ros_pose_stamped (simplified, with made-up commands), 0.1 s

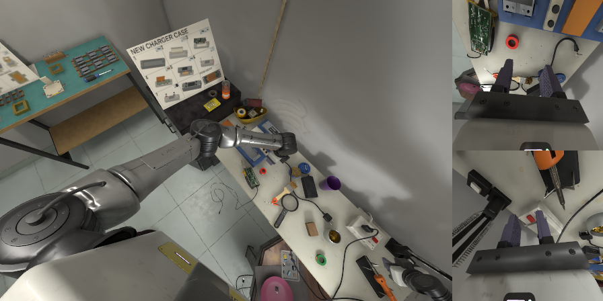R 404 -664 108, 31 -15 -94, -53 79 -30, 30. L 548 -42 148, 0 0 -100, 94 -35 0, 50. Base. Head 32 68. Camera 208 30 867, 32 20 -93, 53 -85 0
right_pose: {position: {x: 0.4042, y: -0.6641, z: 0.1079}, orientation: {x: -0.300, y: 0.938, z: -0.119, w: 0.128}}
right_gripper: {position: 0.0303}
left_pose: {position: {x: 0.5478, y: -0.0424, z: 0.1476}, orientation: {x: 0.821, y: 0.571, z: -0.001, w: 0.001}}
left_gripper: {position: 0.0499}
base: {forward: 0.0000, left: 0.0000, turn_left: 0.000}
head: {pan: 0.559, tilt: 1.186}

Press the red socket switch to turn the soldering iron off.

right_pose: {position: {x: 0.4182, y: -0.6600, z: 0.1041}, orientation: {x: -0.225, y: 0.958, z: -0.106, w: 0.140}}
left_pose: {position: {x: 0.5477, y: -0.0427, z: 0.1473}, orientation: {x: 0.821, y: 0.571, z: -0.001, w: 0.001}}
base: {forward: 0.0000, left: -0.0001, turn_left: 0.000}
head: {pan: 0.556, tilt: 1.185}
